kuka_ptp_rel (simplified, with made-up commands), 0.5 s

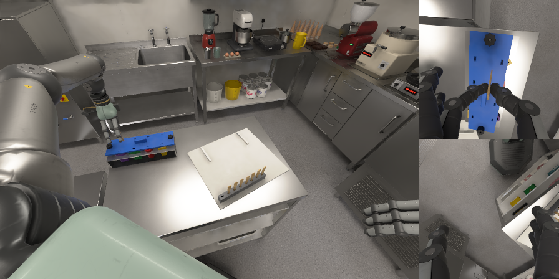R joints -17 129 29 136 -65 30 68, 378 -303 367, 0 0 -100, 0 100 0, 126, tips 0 -75 145, 23 74 147, 0 74 147, -23 74 147. L joints 102 62 -132 43 -77 29 -70, 460 689 188, -7 -7 -100, 77 63 -10, 0, tips 0 9 144, 23 -78 145, 0 -7 146, -23 -80 145. Torso joints 924. Base. Head 25 47. Camera 126 36 750, 61 29 -74, 43 -90 0

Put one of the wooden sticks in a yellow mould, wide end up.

R: PTP_REL {A1 0.28, A2 -0.02, A3 0.10, A4 0.18, A5 -0.10, A6 0.19, A7 0.14}
L: PTP_REL {A1 -7.17, A2 -7.93, A3 -11.31, A4 -16.18, A5 4.37, A6 17.72, A7 -4.56}
SET_torso({t1 -0.9})
